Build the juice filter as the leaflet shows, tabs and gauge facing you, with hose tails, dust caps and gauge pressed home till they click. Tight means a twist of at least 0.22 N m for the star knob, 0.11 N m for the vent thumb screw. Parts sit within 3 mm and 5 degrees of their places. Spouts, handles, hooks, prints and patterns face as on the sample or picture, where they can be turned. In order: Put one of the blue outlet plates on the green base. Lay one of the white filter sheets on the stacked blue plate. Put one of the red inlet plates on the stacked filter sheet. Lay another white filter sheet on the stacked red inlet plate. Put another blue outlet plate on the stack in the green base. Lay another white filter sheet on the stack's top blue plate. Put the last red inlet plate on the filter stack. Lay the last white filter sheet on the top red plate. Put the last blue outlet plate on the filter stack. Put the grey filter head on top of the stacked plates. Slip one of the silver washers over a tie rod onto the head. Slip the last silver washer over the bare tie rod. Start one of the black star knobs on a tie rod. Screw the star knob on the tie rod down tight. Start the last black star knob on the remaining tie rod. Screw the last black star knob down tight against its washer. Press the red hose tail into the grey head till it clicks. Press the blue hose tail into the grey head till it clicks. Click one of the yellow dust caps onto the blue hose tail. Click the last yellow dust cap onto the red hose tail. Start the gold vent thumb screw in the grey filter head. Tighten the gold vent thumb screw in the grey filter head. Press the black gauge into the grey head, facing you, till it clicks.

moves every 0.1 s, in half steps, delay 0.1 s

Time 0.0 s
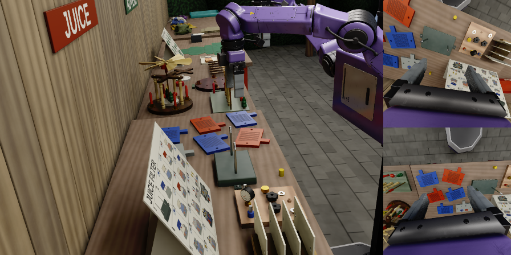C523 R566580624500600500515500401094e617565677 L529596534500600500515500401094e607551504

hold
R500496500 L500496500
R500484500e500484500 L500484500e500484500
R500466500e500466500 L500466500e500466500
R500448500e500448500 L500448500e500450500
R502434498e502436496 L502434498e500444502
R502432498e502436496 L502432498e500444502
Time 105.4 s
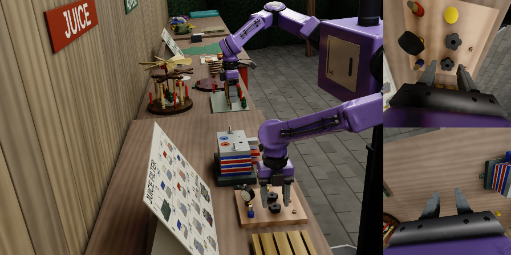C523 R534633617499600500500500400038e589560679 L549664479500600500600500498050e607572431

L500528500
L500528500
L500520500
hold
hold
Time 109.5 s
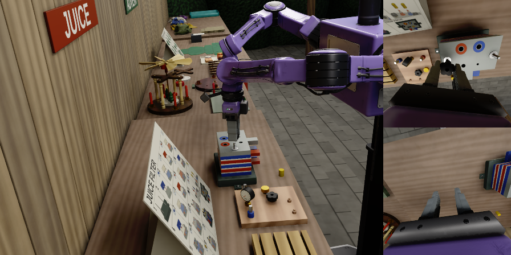C523 R534633617499600500500500400038e589559679 L527635532500600500530500595033e576564465

hold
hold
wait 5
L502502500
L504506498498498498500
L504510498
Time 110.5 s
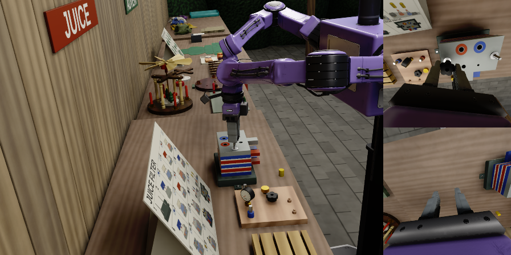C523 R534633617499600500500500400038e589559679 L527636532500600500530500595033e576565465

L502510500
L500508500500500500500
L500504500
hold
hold
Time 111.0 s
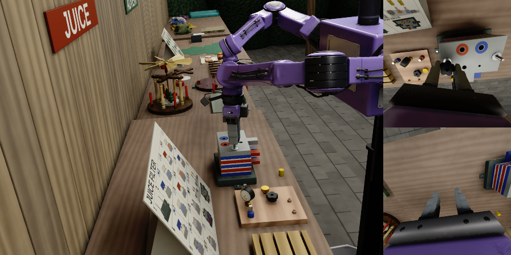C523 R534633617499600500500500400038e589559679 L527637532500600500529500596033e575565466

L500508500
L500516500
L500522500
L500522500
L500516500
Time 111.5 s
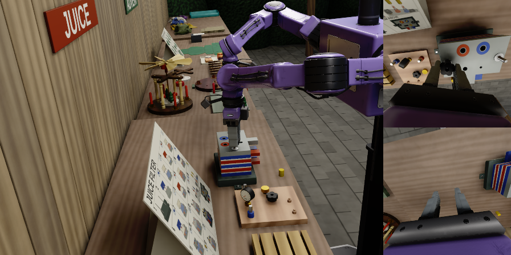C523 R534633617499600500500500400038e589559679 L527640532500600500529500596033e575566466

hold
hold
L502502500500544500500
L502502500500588500500
L502502500500622500500
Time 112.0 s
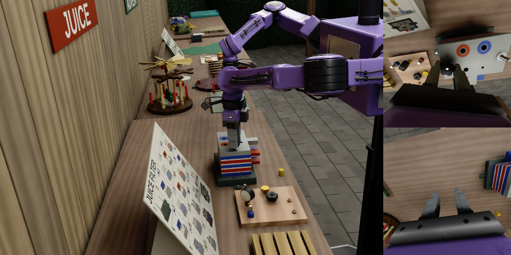C523 R534633617499600500500500400038e589559679 L527641532500600500539500592033e575567466

L502504500500634500500
L502504500500638500500
L502504500500640500500
L502504500500642500500
L502504500500642500500
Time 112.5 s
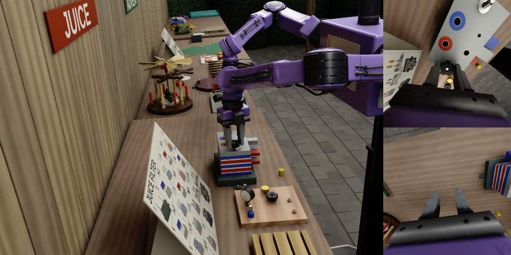C523 R534633617499600500500500400038e589559679 L527641532500600500597500523033e575564467

L502504500500642500500
L502504500500642500500
L502504500500640500500
L502504500500640500500
L502504500500640500500
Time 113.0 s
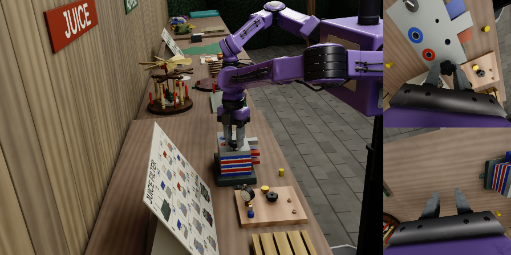C523 R534633617499600500500500400038e589559679 L527641532499600500573500432033e575562468

L504504500500642500500
L504504500500642500500
L504504500500634500500
L504504500500598500500
hold
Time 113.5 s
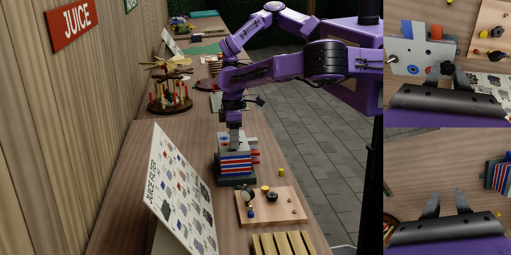C523 R534633617499600500500500400038e589559679 L527641532499600500486500401033e575560469

hold
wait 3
L500500500
hold
hold
hold
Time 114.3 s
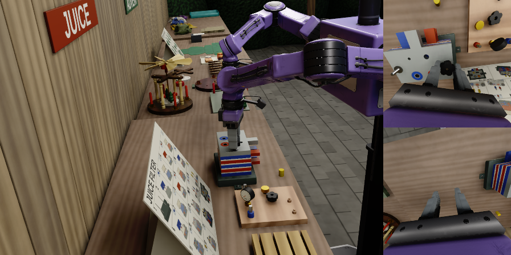C523 R534633617499600500500500400038e589559679 L527641532499600500470500405033e575559469

L502500500500500500511
hold
hold
hold
L500500498500484500500
L500502498500442500500
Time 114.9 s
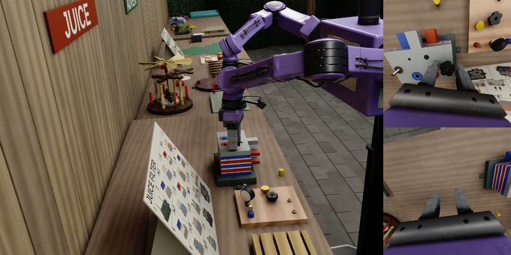C523 R534633617499600500500500400038e589559679 L527641532499600500470500404044e575559469

L502502498500400500500
L502502498500372500500
L502500500500362500500
L502500500500358500500
L500500500500356500500
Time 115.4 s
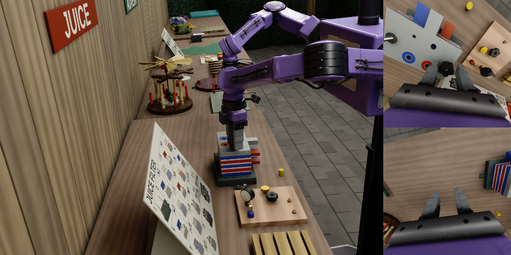C523 R534633617499600500500500400038e589559679 L527642532500600500542500409044e575560468

L500500500500356500500
L500500500500356500500
L500500500500356500500
L500500498500356500500
L500500500500356500500
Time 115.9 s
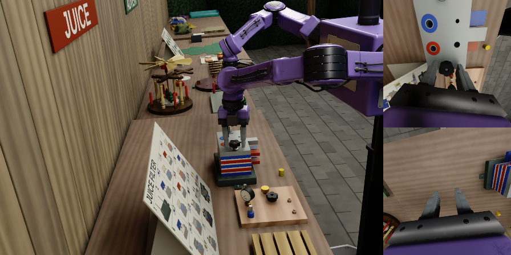C523 R534633617499600500500500400038e589559679 L527642532500600499597500477044e575562468

L500500500500356500500
L502500500500356500500
L500500500500358502500
L500500500500358502500
L500500500500358500500
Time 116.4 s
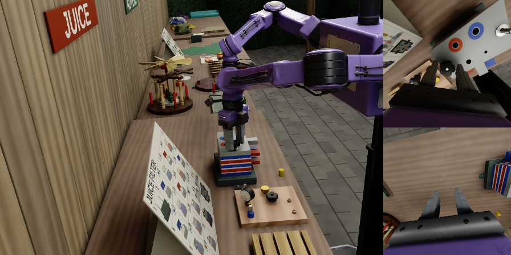C523 R534633617499600500500500400038e589559679 L527642532500600500564500577044e575564467

L500500500500356500500
L500500500500356500500
L500500500500356500500e500524492
L502500500500356500500
L502500500500356500500
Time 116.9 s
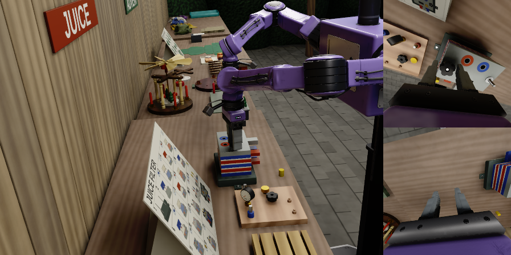C523 R534633617499600500500500400038e589559679 L527642532500600500469500595044e575567466

L500500500500356500500
L500500500500356500500
L500500500500356500500
L500500500500356500500
L500500498500358500500
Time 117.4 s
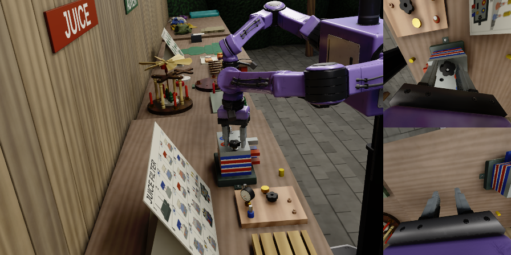C523 R534633617499600500500500400038e589559679 L527642532500600500403500524044e575572465

L500500498500358500500
L500500500500374500500
L500500500500414500500
hold
L500500500500484500500
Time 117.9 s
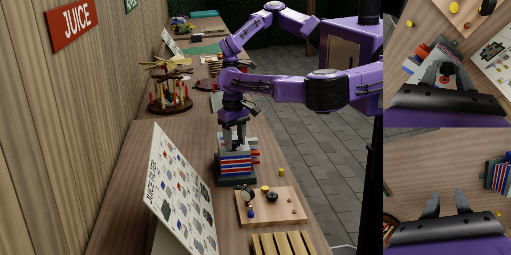C523 R534633617499600500500500400038e589559679 L527642532500600500418500443044e575576464

L502500500500496500460
L502500500500500500460
L502500500500500500490
L502500500500500500490
L502500500500500500490
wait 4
L502500500500546500500
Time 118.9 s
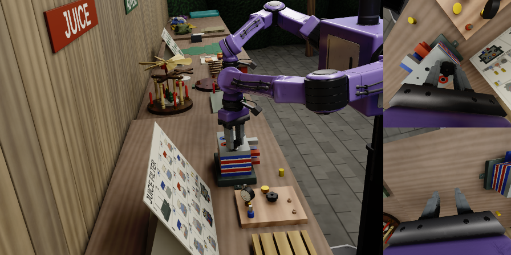C523 R534633617499600500500500400038e589559679 L527642532500600500420500440033e575576464

L502500500500590500500
L502500500500626500500
L502500500500638500500
L502500500500644500500
L502500500500644500500
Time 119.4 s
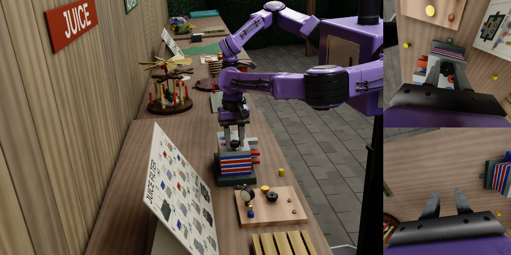C523 R534633617499600500500500400038e589559679 L527642532500600500400500493033e575573464

L504500500500646500500
L504500500500646500500
L504500500500646500500
L504500500500646500500
L504500500500644500500
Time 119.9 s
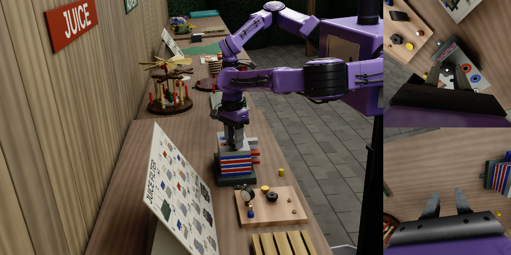C523 R534633617499600500500500400038e589559679 L527642532500600500449500586033e575569465

L504500500500644500500
L504500498500644500500
L504500498500646500500
L504500498500646500500
L504500498500646500500
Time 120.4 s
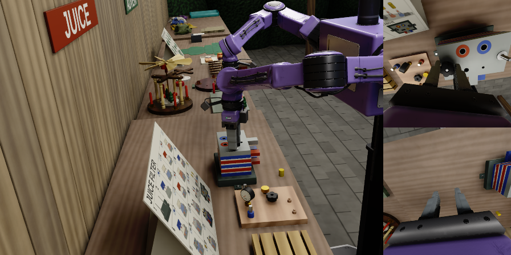C523 R534633617499600500500500400038e589559679 L527642532500600500546500589033e575565467

L504500498500646500500
L504500498500646500500
L504500496500646500500
L504500496500644500500
L502500496500644500500
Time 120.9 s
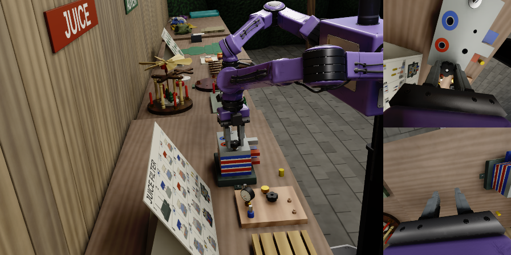C523 R534633617499600500500500400038e589559679 L527642533500600500600500508033e575563468

L502500496500644500500
L502502496500646500500
L502502496500646500500
L502502498500646500500
L502502498500644500500
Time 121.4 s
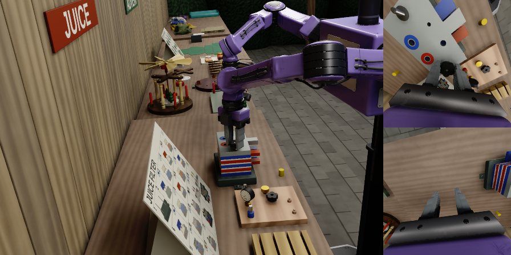C523 R534633617499600500500500400038e589559679 L527642533500600500560500420033e575560469

L502502498500644500500
L500502498500638500500
L500502498500602500500
hold
hold
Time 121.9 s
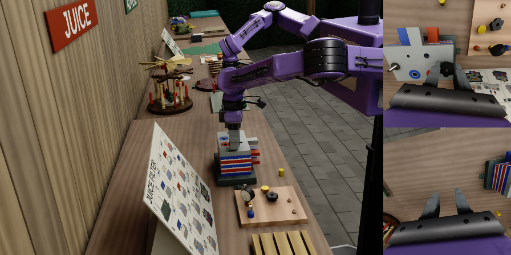C523 R534633617499600500500500400038e589559679 L527642532500600500476500403033e575559469

hold
hold
hold
L500500498500500500511
hold
L500500500
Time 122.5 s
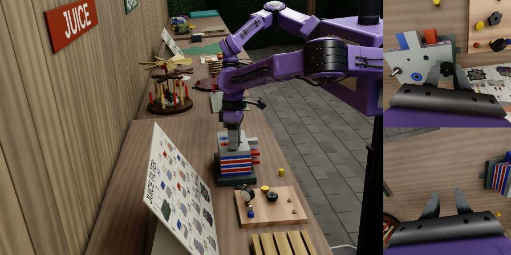C523 R534633617499600500500500400038e589559679 L527642532500600500470500404041e575559469

L500500500
L500500500500476500500
L500500500500434500500
L500500500500394500500
L500500500500370500500
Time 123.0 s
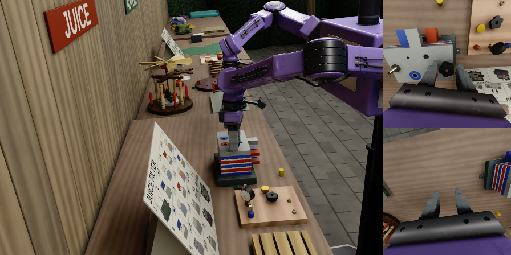C523 R534633617499600500500500400038e589559679 L527642532500600500482500402044e575559469

L500500500500360500500
L500498500500356500500
L500498500500356500500
L502500500500356500500e500516492
L502500500500356500500
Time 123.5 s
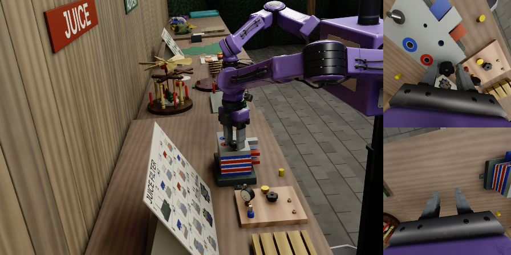C523 R534633617499600500500500400038e589559679 L527642532500600500570500429044e575560469

L500500500500356500500
L500500498500356500500
L500500498500358502500
L500500500500358502500
L502500500500356500500
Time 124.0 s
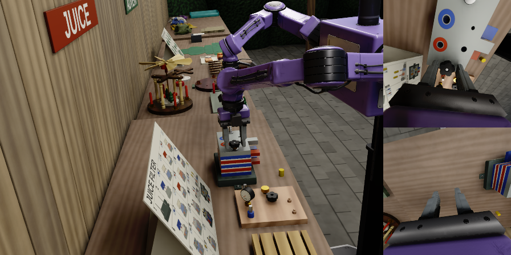C523 R534633617499600500500500400038e589559679 L527642532500600500598500521044e575563467

L500500500500356500500
L500500500500356500500
L500500500500356500500
L500500500500356500500
L500500500500356500500
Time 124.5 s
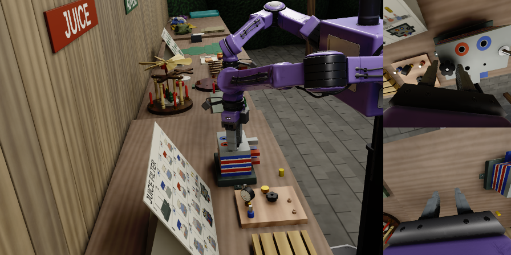C523 R534633617499600500500500400038e589559679 L527642532500600500534500594044e575566466

L500500500500358500500
L500500500500356500500
L500500500500356500500
L500500500500356500500
L502500500500356500500
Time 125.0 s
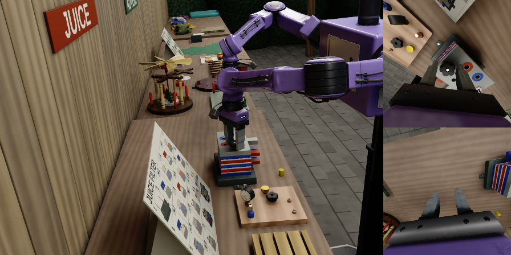C523 R534633617499600500500500400038e589559679 L527642532500600500438500579044e575569465

L500500500500358500500e500528494
L500500500500358500500
L500500500500356498500
L500500500500356500500
L500500500500380500500
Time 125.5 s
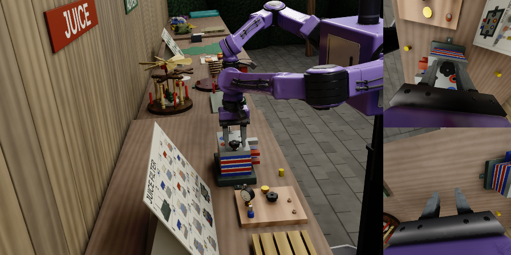C523 R534633617499600500500500400038e589559679 L527642532500600500400500490044e575574464

L502500500500424500500
L500500500500464500500
hold
L500500500500498500460
L500500500500500500460
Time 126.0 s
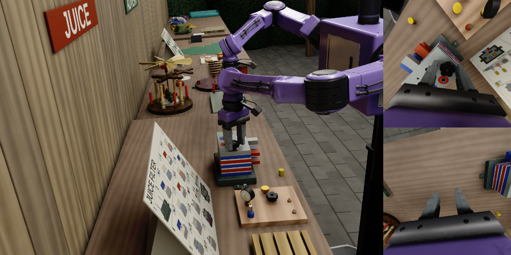C523 R534633617499600500500500400038e589559679 L527642532500600500420500440044e575576464

L502500500500500500466
hold
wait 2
L502500500500546500500
L502500500500590500500
L502500500500626500500
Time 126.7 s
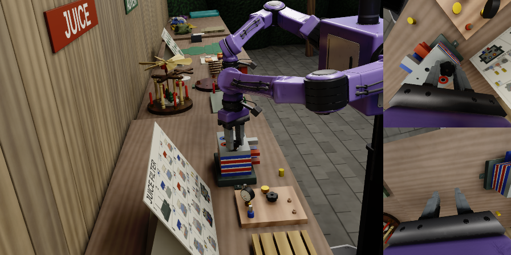C523 R534633617499600500500500400038e589559679 L527642532500600500417500444033e575576464

L502500500500638500500
L502500500500644500500
L502500500500644500500
L504500500500646500500
L504500500500644500500
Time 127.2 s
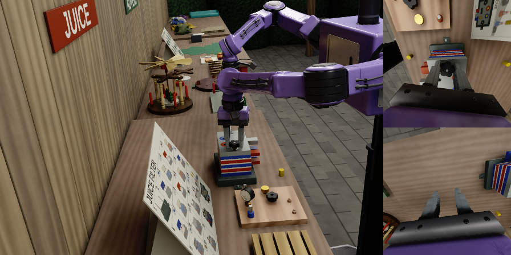C523 R534633617499600500500500400038e589559679 L527642532500600500405500532033e575572465

L504500500500646500500
L504500500500646500500
L504500500500646500500
L504500500500644500500
L504500498500644500500
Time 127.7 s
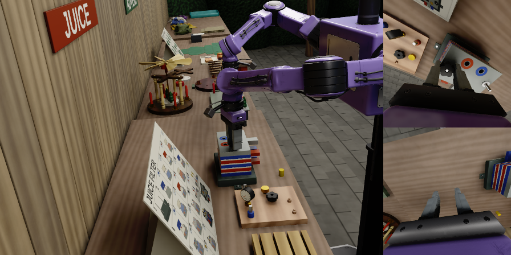C523 R534633617499600500500500400038e589559679 L527642532500600500477500597033e575568466

L504500498500644500500
L504500498500646500500
L504500498500646500500
L504500498500646500500
L504500498500646500500
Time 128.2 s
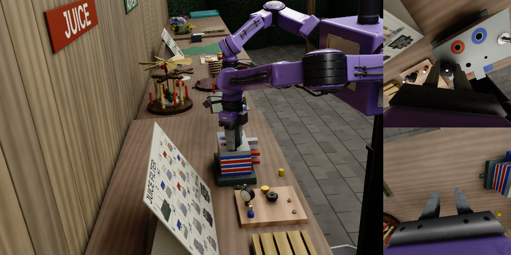C523 R534633617499600500500500400038e589559679 L527642533500600500563500578033e575564467

L504500498500644500500
L504500496500644500500
L502500496500644500500
L502500496500646500500
L502500496500646500500
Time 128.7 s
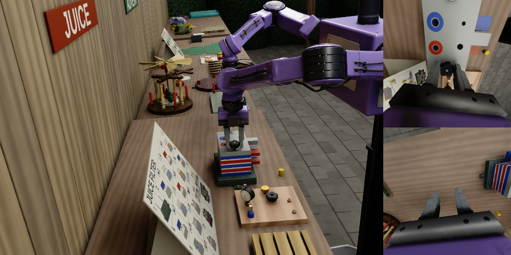C523 R534633617499600500500500400038e589559679 L527642533500600500598500479033e575562468

L502500498500646500500
L502500498500644500500
L502500498500644500500
L502500498500644500500
L502500498500638500500
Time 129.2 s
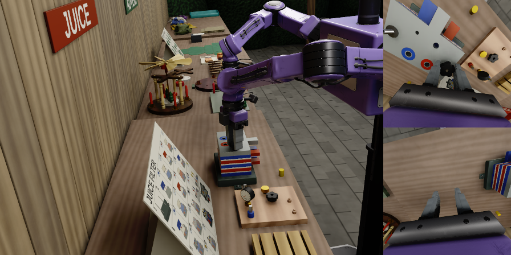C523 R534633617499600500500500400038e589559679 L527642532500600500534500406033e575560469

L502500498500600500500
L502500498500556500500
hold
hold
hold
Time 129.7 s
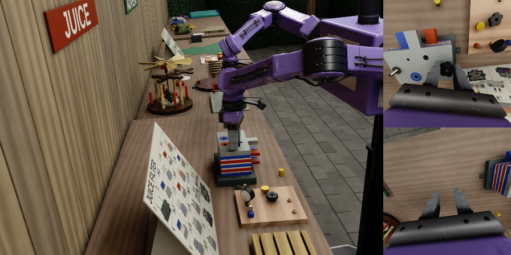C523 R534633617499600500500500400038e589559679 L527642532500600500471500404033e575559469

hold
L502500498500500500511
hold
hold
L500500500
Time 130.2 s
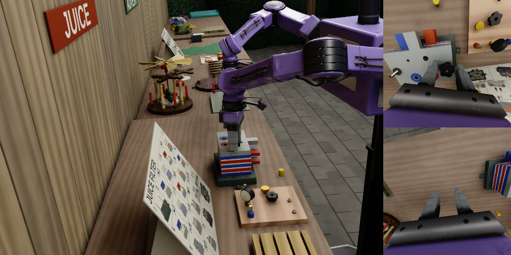C523 R534633617499600500500500400038e589559679 L527642532500600500470500405044e575559469

L498500500500476500500
L498500502500432500500
L500500500500392500500
L500500500500368500500
L500500500500360500500
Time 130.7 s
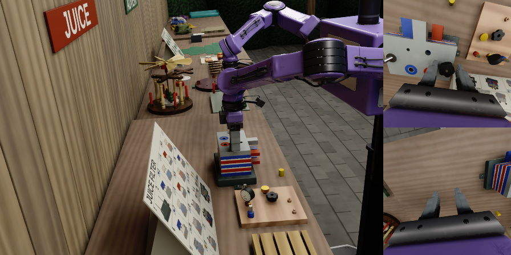C523 R534633617499600500500500400038e589559679 L527643532500600500508500400044e575559469

L500498500500358500500
L500498500500358500500
L500500500500358500500e500518492
L500500500500356500500
L500500500500356502500
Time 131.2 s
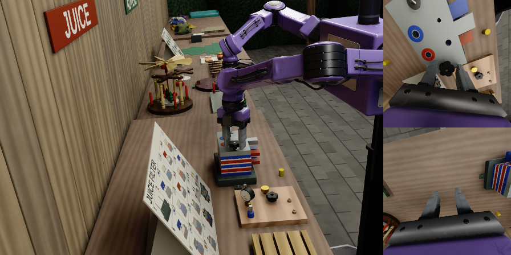C523 R534633617499600500500500400038e589559679 L527642532500600500588500452044e575561469

L500498498500356502500
L502500500500356500500
L502500500500356500500
L500500500500356500500
L500500500500356500500
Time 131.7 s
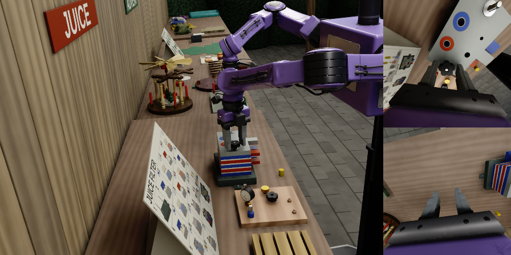C523 R534633617499600500500500400038e589559679 L527642532500600500591500541044e575564467

L500500500500356500500
L500500500500358500500
L500500498500358500500
L500500500500356500500
L500500500500356500500
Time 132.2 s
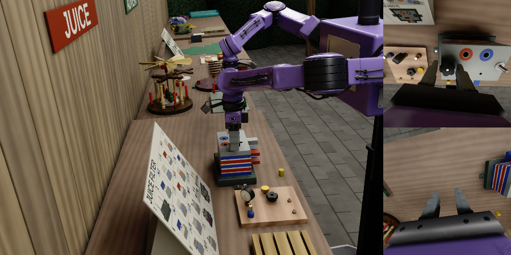C523 R534633617499600500500500400038e589559679 L527642532500600500505500600044e575567466

L502502500500356500500
L500500500500356500500
L500500500500356500500
L500500500500356500500
L500500500500356500500
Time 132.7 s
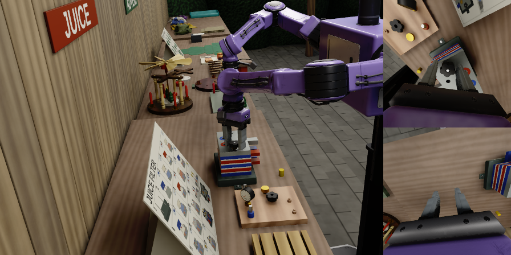C523 R534633617499600500500500400038e589559679 L527642532500600501418500557044e575570465

L500500500500358500500
L500500500500358498500
L500500500500358500500
L502500500500380500500
L500500500500422500500
